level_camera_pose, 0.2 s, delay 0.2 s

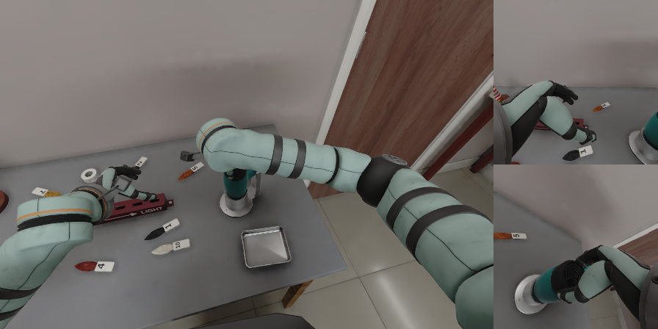R -22 464 384, 0 100 1, 27 -1 96, 50, tips 15 8 105, 17 72 105, 2 71 105. L -214 416 293, 48 77 43, 66 0 -75, 64, tips 12 -1 104, 18 -78 105, 3 -78 105. Base. Camera 643, 1 76 65, 100 -1 0
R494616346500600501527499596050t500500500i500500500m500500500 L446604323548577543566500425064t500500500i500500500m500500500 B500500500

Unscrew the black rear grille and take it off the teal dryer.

R495616346500600500449500586035t501541487i500470494m501485497 L447604323548577543566500425065t500501500
